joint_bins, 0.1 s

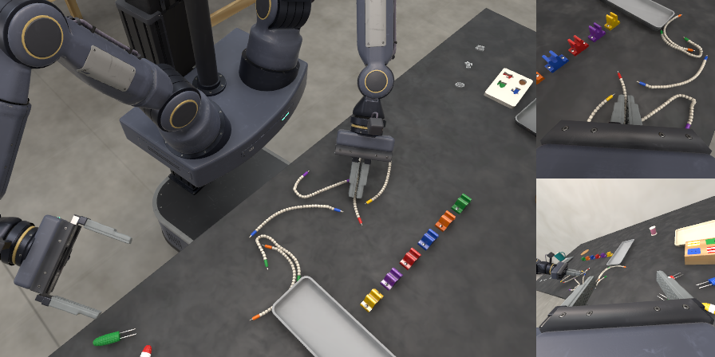R joints 100 14 14 99 61 91 66, 270 -537 131, 89 37 -27, 27 -90 -35, 110. L joints -24 39 2 109 49 10 92, 470 -92 17, 31 -61 -73, -89 -45 0, 4. Torso joints 373. Camera 640 -595 793, -35 44 -82, 79 61 -1

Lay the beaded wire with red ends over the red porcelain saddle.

128 128 128 128 128 128 128 255 119 121 119 130 126 133 135 0 128
